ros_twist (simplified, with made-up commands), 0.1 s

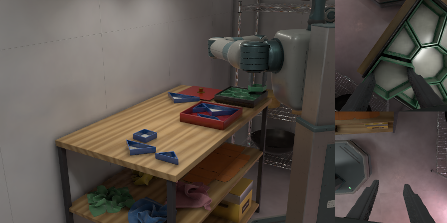R 421 -320 227, 0 1 -100, 55 -84 0, 52. L 656 -77 75, 0 0 -100, 1 100 0, 68. Base. Camera -1235 878 637, 92 -21 -33, -22 -97 -1

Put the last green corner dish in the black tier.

right_twist: {linear: {x: 0.000, y: 0.000, z: 0.000}, angular: {x: 0.00, y: 0.00, z: 0.00}}
right_gripper: {position: 0.052}
left_twist: {linear: {x: -0.007, y: -0.004, z: -0.024}, angular: {x: -0.06, y: 0.12, z: 0.00}}
left_gripper: {position: 0.075}
cmd_vel: {linear: {x: 0.000, y: 0.000}, angular: {z: 0.00}}
